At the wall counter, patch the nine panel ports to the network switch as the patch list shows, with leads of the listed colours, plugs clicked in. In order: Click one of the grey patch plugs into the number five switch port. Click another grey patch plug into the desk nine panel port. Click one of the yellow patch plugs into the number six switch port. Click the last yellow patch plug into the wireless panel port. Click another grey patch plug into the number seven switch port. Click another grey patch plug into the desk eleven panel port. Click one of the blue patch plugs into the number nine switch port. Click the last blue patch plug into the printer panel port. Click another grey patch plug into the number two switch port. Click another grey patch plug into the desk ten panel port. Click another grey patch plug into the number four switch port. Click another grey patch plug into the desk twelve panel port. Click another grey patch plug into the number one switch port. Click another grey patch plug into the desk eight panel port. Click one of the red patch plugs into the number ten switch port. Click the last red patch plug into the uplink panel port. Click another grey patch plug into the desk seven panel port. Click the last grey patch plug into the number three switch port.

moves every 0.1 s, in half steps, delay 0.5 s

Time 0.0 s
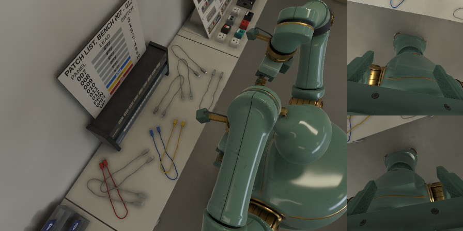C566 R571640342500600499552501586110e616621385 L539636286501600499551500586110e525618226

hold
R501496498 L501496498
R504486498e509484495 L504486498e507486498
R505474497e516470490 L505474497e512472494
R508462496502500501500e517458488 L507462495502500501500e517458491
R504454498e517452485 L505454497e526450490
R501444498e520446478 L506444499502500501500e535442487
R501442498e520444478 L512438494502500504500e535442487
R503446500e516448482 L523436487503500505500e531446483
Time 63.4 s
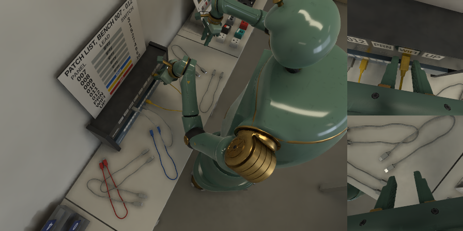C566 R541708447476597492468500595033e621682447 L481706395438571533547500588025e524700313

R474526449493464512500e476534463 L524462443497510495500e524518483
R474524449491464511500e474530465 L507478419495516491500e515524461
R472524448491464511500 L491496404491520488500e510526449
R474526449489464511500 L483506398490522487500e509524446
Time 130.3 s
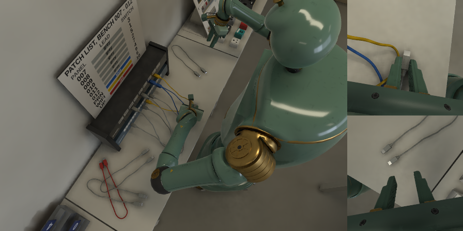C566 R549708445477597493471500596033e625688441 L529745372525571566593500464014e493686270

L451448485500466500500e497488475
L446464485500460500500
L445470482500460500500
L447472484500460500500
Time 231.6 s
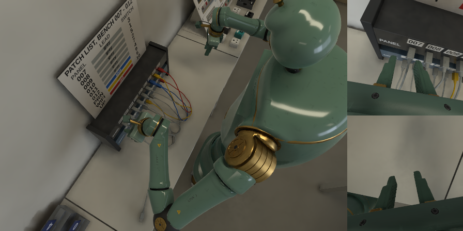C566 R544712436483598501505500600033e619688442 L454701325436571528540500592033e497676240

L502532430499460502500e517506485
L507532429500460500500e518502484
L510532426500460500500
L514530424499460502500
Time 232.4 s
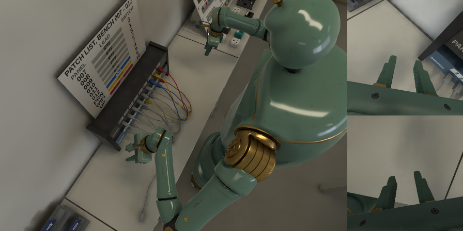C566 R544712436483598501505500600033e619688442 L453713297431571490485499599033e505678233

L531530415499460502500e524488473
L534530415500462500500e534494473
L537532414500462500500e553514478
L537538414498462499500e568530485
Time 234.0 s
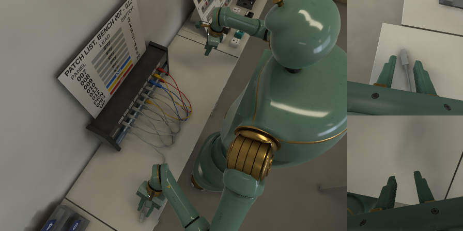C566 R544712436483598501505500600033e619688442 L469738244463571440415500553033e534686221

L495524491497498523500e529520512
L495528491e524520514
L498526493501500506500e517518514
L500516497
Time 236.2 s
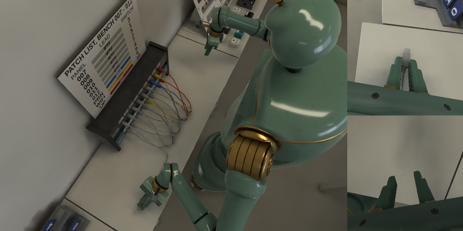C566 R544713436483598501505500600033e619688442 L465738251439559447429491570014e540690223

L489452573496538499500e463480499
L491452577496538499500
L491452577498538499500
L489450578498540499500
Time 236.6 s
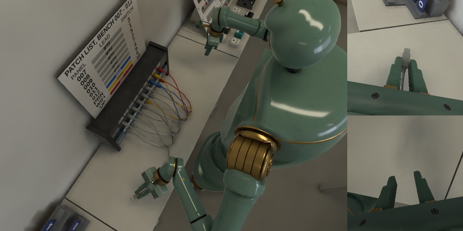C566 R544712436483598501505500600033e619688442 L463729262428558461451498587014e535685220

L489450578498540499500
L489450578497540500500
L489452578497538500500e456486514
L490452581497538500500e454488517
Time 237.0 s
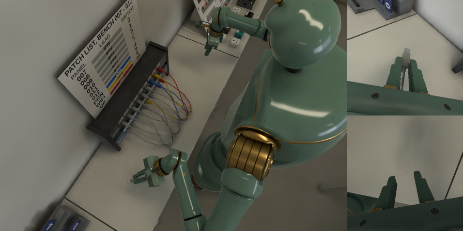C566 R544712436483598501505500600033e619688442 L461719277421557479476503597014e527682220

L495454588498538499500e459502529
L502458598500538497500
L513472607504532495500
L521486613505524494500
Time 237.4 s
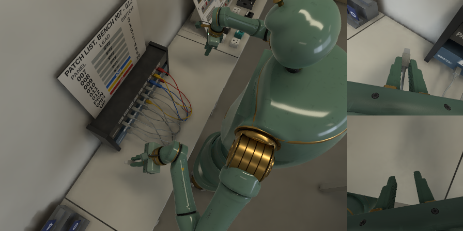C566 R544713436483598501505500600033e619688442 L459709293418557500504505600014e520680222

L528494613506518492500e476558598
L529500609506516492500e480548596
L523520581505512494500e494530566
L516538548e505518529
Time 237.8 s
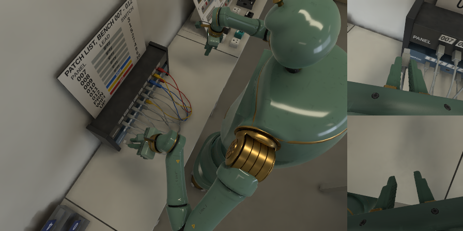C566 R544712436483598501505500600033e619688442 L458700311421558521530507595014e511680229

L508550519501502498500
L502556504
L501558498
L501558498
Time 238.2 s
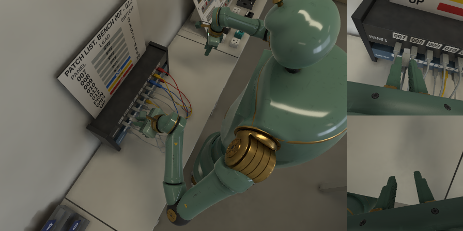C566 R544713436483598501505500600033e619688442 L463698334428561534544502590014e507692248

L501556498
L501556498
L500554503
L501552508
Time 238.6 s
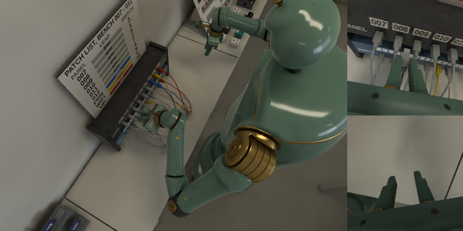C566 R544712436483598501505500600033e619688442 L465707341430562536546500589014e508694252

L496546515e501504511
L494538518
L493522512
L499508504
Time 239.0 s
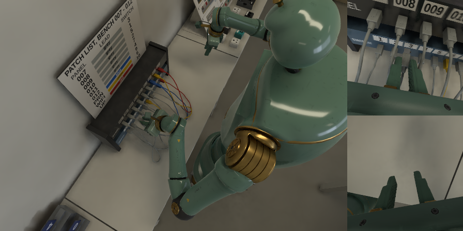C566 R544712436483598501505500600033e619688442 L465719341430562537546500589014e511696250

hold
hold
hold
hold
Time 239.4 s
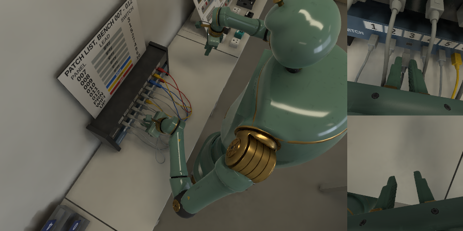C566 R544712436483598501505500600033e619688442 L464729344430562536546500589014e512697252

hold
L496498502498500496500
L493496505497502495500
L492496507498502493500
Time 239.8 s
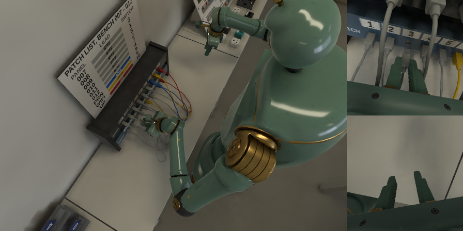C566 R544712436483598501505500600033e619688442 L464730344430562537546500589014e512697252

L493496505498500493500
L492496504497500495500
L492498504497500498500
L489498504
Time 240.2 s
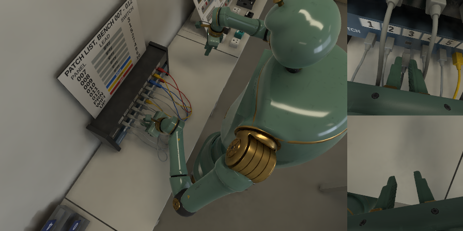C566 R544712436483598501505500600033e619688442 L464730344431562536546500589014e512697253

L489498504
L491498505
L492500504
L491500505
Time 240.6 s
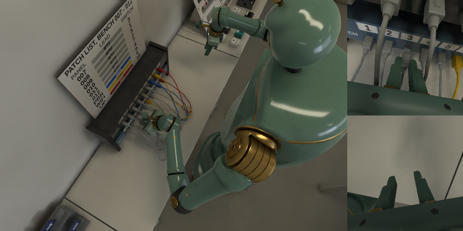C566 R544712436483598501505500600033e619688442 L462730345434566535547500588014e510697255

L487500507
L487500507
L487500507
L483500509
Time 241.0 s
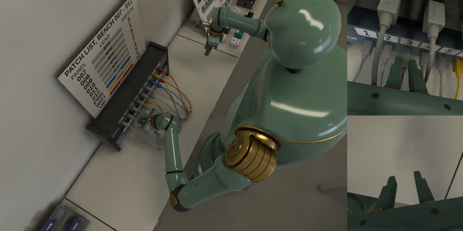C566 R544712436483598501505500600033e619688442 L460729346434567535547500588014e509697256

L483500509
L491500505
L499500502
L503500500
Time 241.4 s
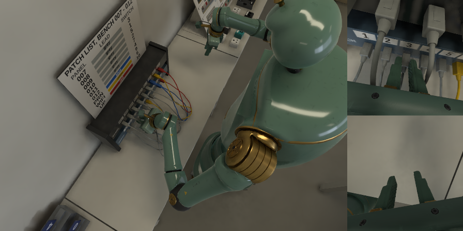C566 R544712436483598501505500600033e619688442 L459729347434567535547500588014e509696257

L504500498
hold
hold
L504500498501500498511
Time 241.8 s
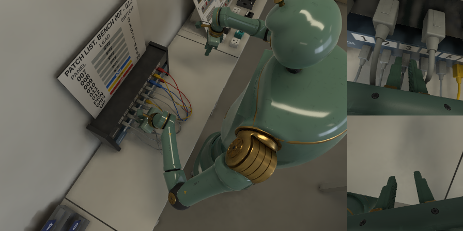C566 R544712436483598501505500600033e619688442 L458729347435567535547500588014e508696258

hold
hold
hold
L504498498
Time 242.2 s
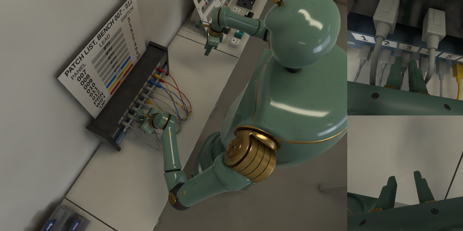C566 R544713436483598501505500600033e619688442 L458729347434566535547500588014e508697257

L524486489
L547472476499500502508e514502476
L564462467e520502468
L567456463e523502467
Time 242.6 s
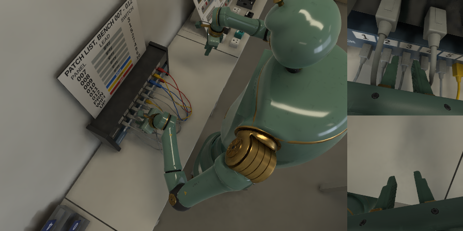C566 R544712436483598501505500600033e619688442 L458729347434567535547499588025e509696257

L556436470e518502481
L537416478498500499500e504502498
L504410475496504492500e482488501
L473420463493508487500e460464486
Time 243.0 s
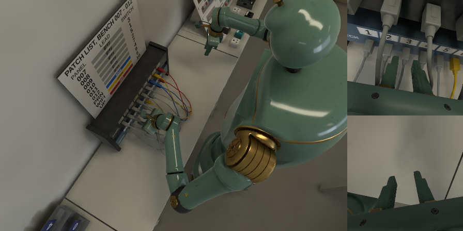C566 R544713436483598501505500600033e619688442 L463727345434567535547500588025e510697254

L449446439488514480500
L441474420483520474500
L446494407479522471500
L455506401479522471540
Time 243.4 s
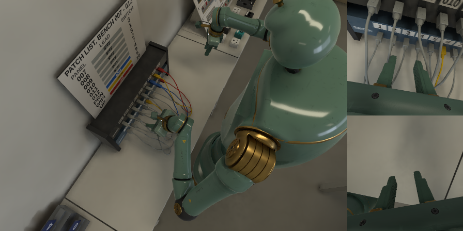C566 R544712436483598501505500600033e619688442 L475714338435567535548500588033e513697249

L468518396480522474540
L477524390480522474529
L491526386477522474500e517428442
L500528383476520476500e521432450
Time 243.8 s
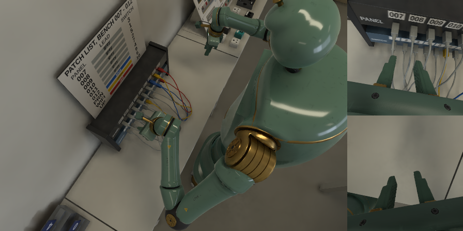C566 R544713436483598501505500600033e619688442 L466703327448578535556500583033e505685241

L511528382474520477500
L518526387476520481500
L514516427484512488500
L505504471
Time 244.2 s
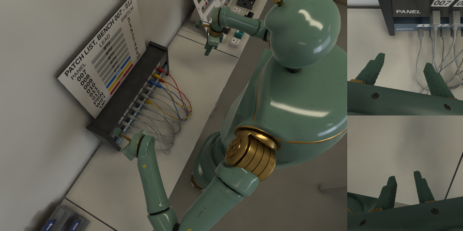C566 R544713436483598501505500600033e619688442 L459706306469590529569500573077e505667224

hold
hold
hold
hold
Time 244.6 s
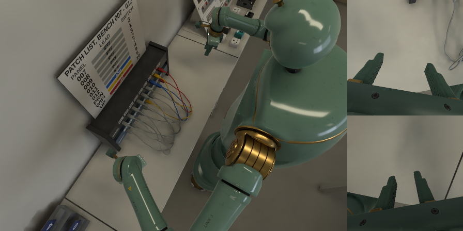C566 R544712436483598501505500600033e619688442 L460712282487598517579500562077e509650215

hold
hold
hold
hold
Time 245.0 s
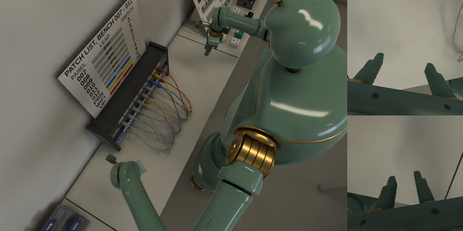C566 R544713436483598501505500600033e619688442 L460712279490598514580500561077e509647214

hold
hold
hold
hold
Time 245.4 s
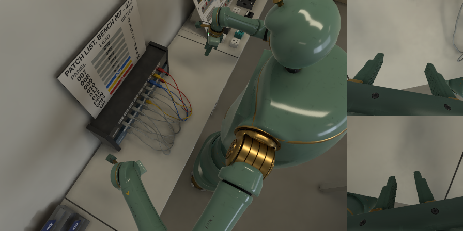C566 R544713436483598501505500600033e619688442 L461712279490598514579500561077e509647214

hold
hold
hold
hold
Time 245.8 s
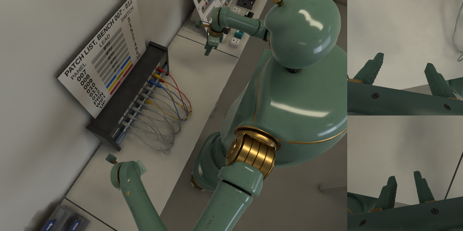C566 R544712436483598501505500600033e619688442 L461712279490598514579500561077e509647214

done
